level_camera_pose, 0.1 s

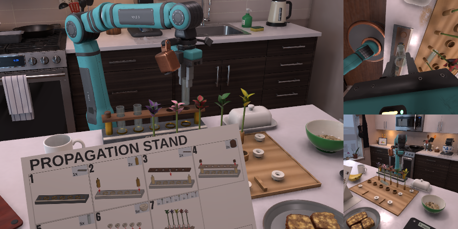R 45 398 1122, 0 100 0, 62 0 -78, 27. Camera 582, 0 42 91, 100 1 0
R511599530500600500562500422027

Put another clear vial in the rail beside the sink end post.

R511601531500600500561500421024
